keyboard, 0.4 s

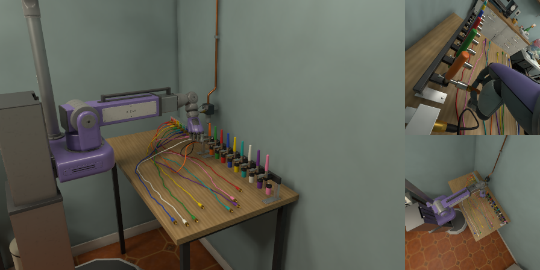R -19 641 1528, -2 99 14, 30 13 -95, 0, tips 14 38 104, 19 57 103, 7 33 70, -8 29 64, -17 31 56. Base. Camera 742, 0 36 93, 100 0 0

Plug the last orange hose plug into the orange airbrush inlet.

> d9 w7
